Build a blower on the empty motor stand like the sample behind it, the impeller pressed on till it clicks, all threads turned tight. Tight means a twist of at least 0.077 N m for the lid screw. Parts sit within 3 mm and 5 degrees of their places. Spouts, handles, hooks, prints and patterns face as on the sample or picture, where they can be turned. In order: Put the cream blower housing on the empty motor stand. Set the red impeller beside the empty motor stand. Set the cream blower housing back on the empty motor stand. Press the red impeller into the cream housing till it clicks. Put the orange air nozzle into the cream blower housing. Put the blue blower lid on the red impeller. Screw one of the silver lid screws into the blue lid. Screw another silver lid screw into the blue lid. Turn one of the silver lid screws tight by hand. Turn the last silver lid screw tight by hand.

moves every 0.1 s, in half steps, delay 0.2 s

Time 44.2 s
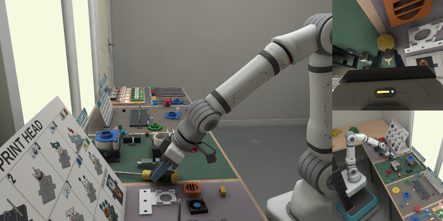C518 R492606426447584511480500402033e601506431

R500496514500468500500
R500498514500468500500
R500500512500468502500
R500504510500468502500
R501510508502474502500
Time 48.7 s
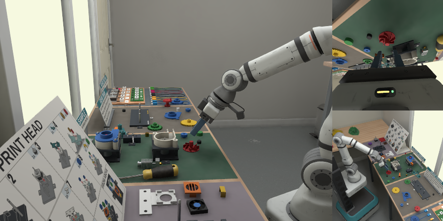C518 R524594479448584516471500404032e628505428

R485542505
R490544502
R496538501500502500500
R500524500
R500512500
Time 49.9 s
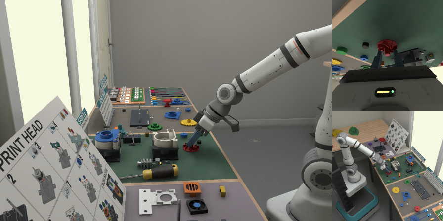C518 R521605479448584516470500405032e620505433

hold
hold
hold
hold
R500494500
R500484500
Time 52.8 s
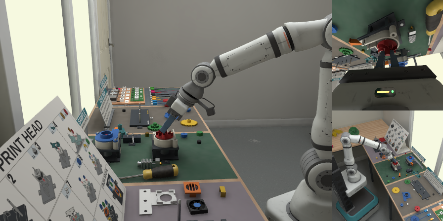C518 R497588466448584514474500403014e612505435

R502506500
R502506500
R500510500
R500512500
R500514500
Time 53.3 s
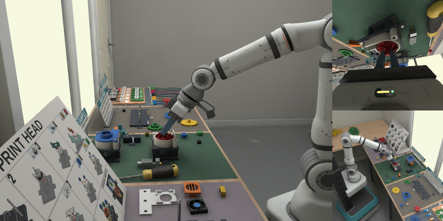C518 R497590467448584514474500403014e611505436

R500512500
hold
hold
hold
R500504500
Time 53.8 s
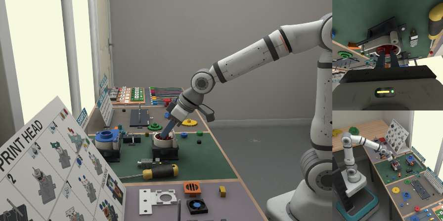C518 R497592467448584514474500403014e610505436

R500508500
R498514500
R498518500
R498524500
R498530500
R496536501
R496540501
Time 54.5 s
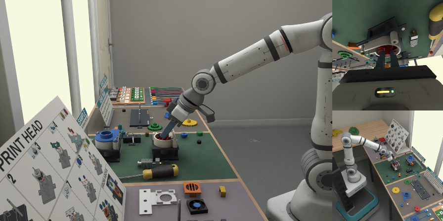C518 R497593467446583514474500403014e610505436

R496542501
R496544501
hold
R494546501
R496542501
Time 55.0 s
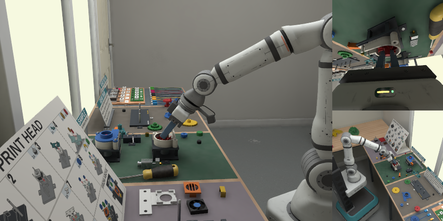C518 R497593467445583514474500403014e610505436

R496538501
R496530501
R498522500
R498514500
R500506500
R500502500
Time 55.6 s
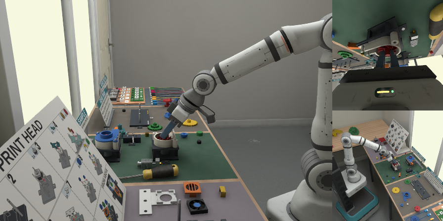C518 R497593467446583514474500403014e610505436

R500498500
R500496500
hold
hold
hold
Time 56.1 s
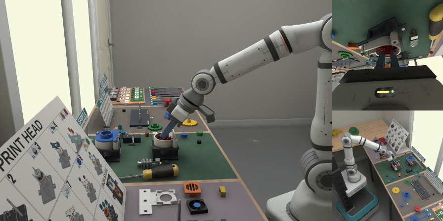C518 R497593467447584514474500403014e610505436

hold
R500498500500500500514
hold
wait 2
R500504500
hold
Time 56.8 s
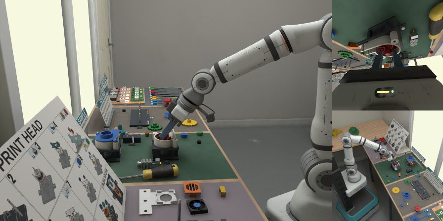C518 R497592467447584514474500403028e610505436

hold
hold
R502492500
R500482502500498498500
R502466510507484491500
R500458524515468479500
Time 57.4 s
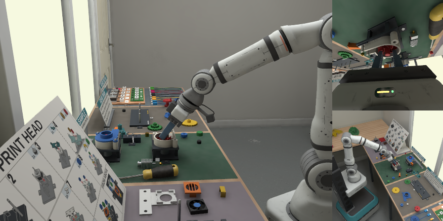C518 R497592467447584514474500403028e611505436

R500468547519454470500
R497490565521444466500
R498504573520438464500
R499504569518434464500
R499502567514432465500
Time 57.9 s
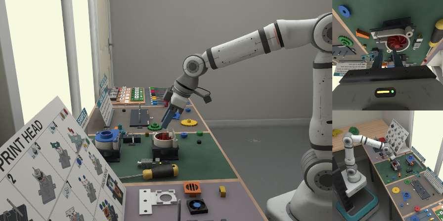C518 R497585477462592509511515402028e602506440

R499506567510432466500
R499516565507430468500
R500528559505430471500
R501542542502434473500
R502550524500442478500
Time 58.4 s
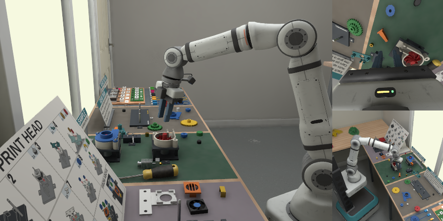C518 R497587492484599504564513424028e588511449

R502540512499460484500
R503524504499478492500
hold
R502502500500498500500
hold
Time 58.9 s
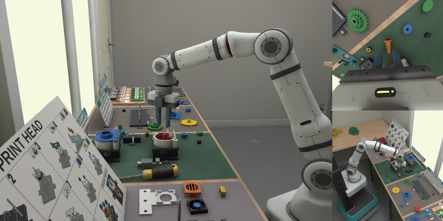C518 R497597499500600500591500459028e577516456

R500500500
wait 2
R500508500
R500516498
R502532498
R502544498
R502546500
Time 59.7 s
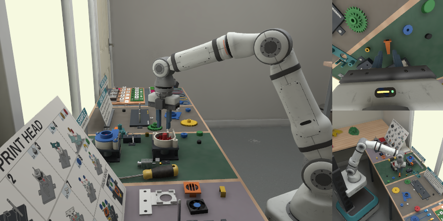C518 R497598499500600500591500459028e577516456

R500536500
R502522500
R500510500
R500504500
hold
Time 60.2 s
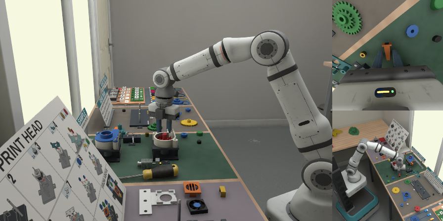C518 R498608498500600500591500459028e575518457

R500500500500500500481
hold
hold
hold
hold
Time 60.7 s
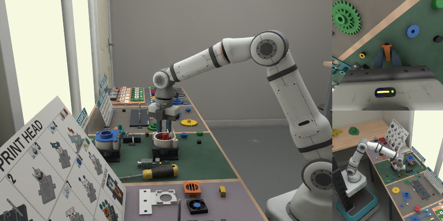C518 R497608498500600500591500459016e575518457

hold
R500500500500500500496
R500500500500500500504
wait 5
R502492500
R502484500500504500500
R500474500500524500500
R500470500500548500500
R500468498500566500500
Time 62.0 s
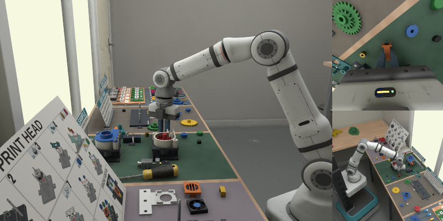C518 R498606498500600500590500457013e576517457

R502468498500574500500
R501470496500578500500
R503472495500578500500
R503474493500578500500
R503474491500578502500
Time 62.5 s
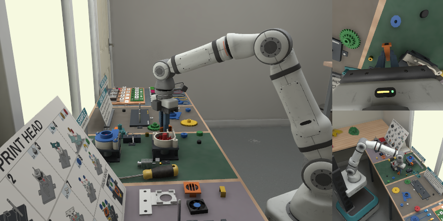C518 R498598498500600500549500413013e578516455

R504476489500578502500
R506476489500578500500
R506478487500578500500
R506478485500576500500
R507480483500576500500
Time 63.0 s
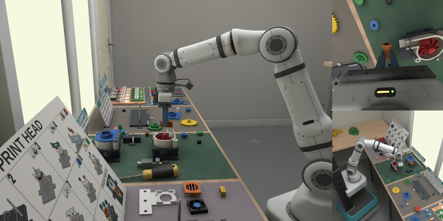C518 R499592495500600500483500401013e580514453

R507482483500578500500
R507482483500578502500
R509480480500578502500
R510482478498578500500
R509488478498578500500
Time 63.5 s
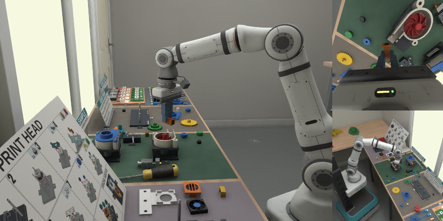C518 R501587491500600501425500434013e584512450

R506504485500570500500
R503520493500558500500
R502524498500536500500
R500514500
R500504500
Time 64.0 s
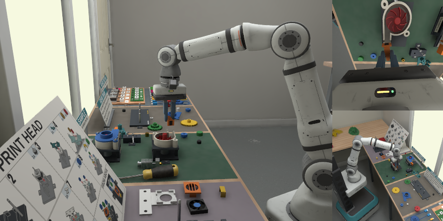C518 R502588487500600500401500488013e585512449

hold
hold
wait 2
R502502500
R504504497
R504504497
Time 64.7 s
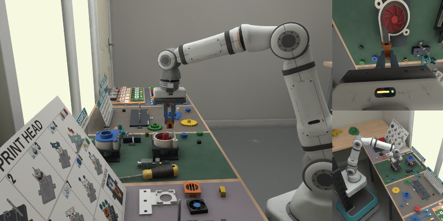C518 R502589487500600500400500491013e585512449

R502504500498500500500
R500506500
R500506500
R500504500
R500504500
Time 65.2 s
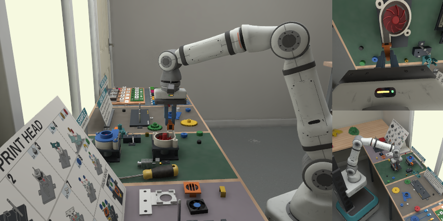C518 R503591487500600499400500491013e585512449

R500504502
hold
R500500500
R499500496
R500504498
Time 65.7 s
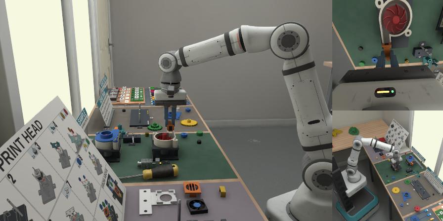C518 R503591487500600499400500491013e585512449

R500506500
hold
hold
hold
R500504500
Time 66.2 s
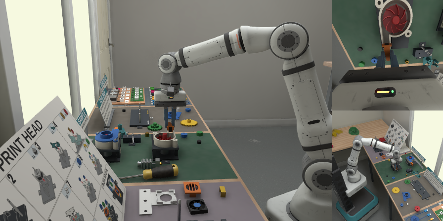C518 R503592487500600499400500491013e585512449

R500510500
R500516500
R500518500
R500514500
R500510500
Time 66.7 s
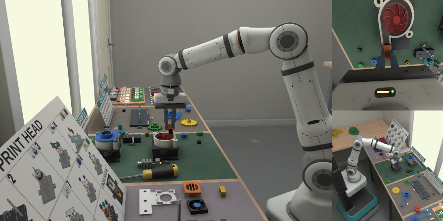C518 R503595487500600499400500491013e585512449

hold
hold
R500502500500500500512
hold
hold
hold
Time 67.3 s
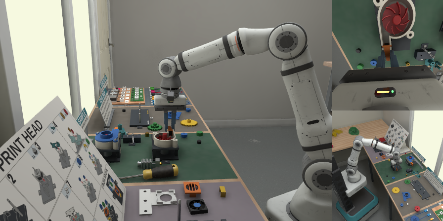C518 R503596487500600499400500491016e584512450

hold
hold
R502492500
R501482504502498502500
R502470524505494503500
R502466550507490507533
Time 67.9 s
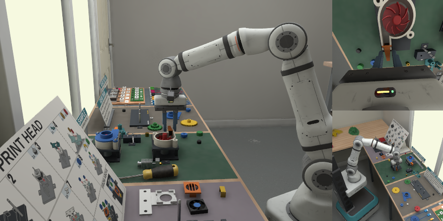C518 R503595487500600499400500490025e585512449

R506476582512484512500
R509490604517478515500
R509498614519474515500
R507498612521472515500
R506498607521472515500
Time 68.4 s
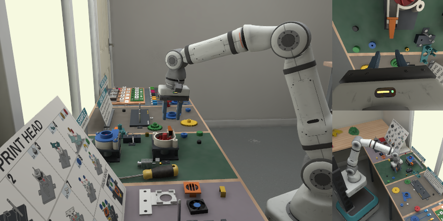C518 R504590508489599509404491474052e588512453

R507498604523472514500
R507498602524472512500
R507498600524472510500
R507498600524472510500
R509498602526472510500
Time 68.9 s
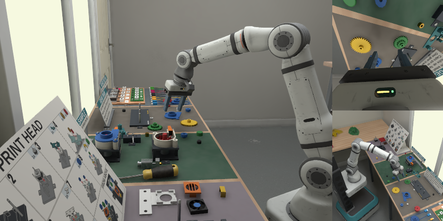C518 R506590534473594523415488449058e589513460

R509496604528474508500
R507498604528474508500
R507514590523478506500
R505530568521482505500
R502530536514488502500
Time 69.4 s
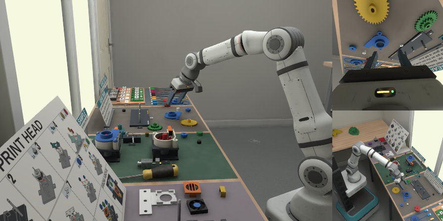C518 R508590560460585535429496429058e589516470

R500520512508492501500
R500508500
hold
hold
hold
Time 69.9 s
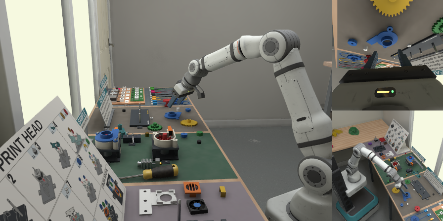C518 R508595565457582538434500425058e588518472

hold
R496506503
R493514507
R488532510
R488542510
R491546508
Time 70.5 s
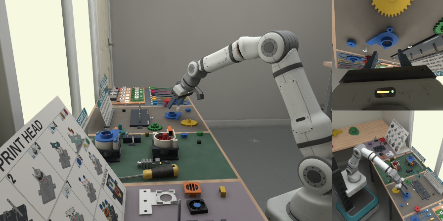C518 R507598566457582538434500425058e586519474

R496540503
R500526500
R500512500
R500504500
hold
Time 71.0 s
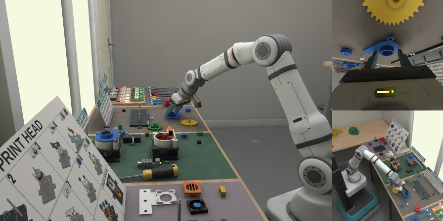C518 R506606567457582538434500425058e584521477

R500500500500500500477
hold
hold
hold
hold
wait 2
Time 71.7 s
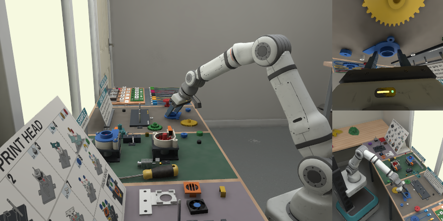C518 R506607567457582538434500425046e584522477

hold
hold
R500500500500500500494
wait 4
R500490500
R500478500
R500450500498502500500
R499424496496502503500
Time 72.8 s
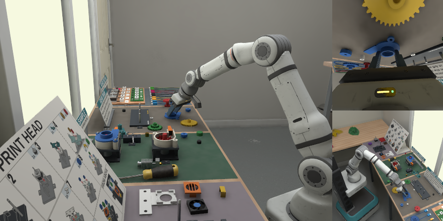C518 R506605567457582538434500425039e584521477

R499404482494502503500
R496402464494502503500
R493420436496500503500
R491444412498496502500
R490470394498494500500
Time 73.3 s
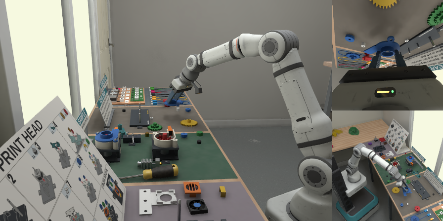C518 R505585562456582536433496426039e589516469

R489488388498492500500
R489500384498492500500
R491500386498492500500
R489500386498492500500
R489500386500490500500
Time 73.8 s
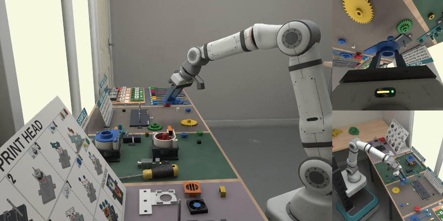C518 R503580534453582533437495423039e597509452

R489500384500488500500
R491500386500488500500
R489500386500488500500
R489500386502488498500
R489500386502486498500
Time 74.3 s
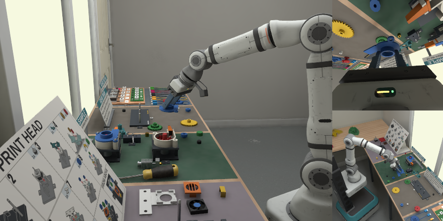C518 R500580505450582529444495417039e607506440

R489500386504486499500
R489500386504484499500
R490502390504484497500
R494514418502488498500
R496530450
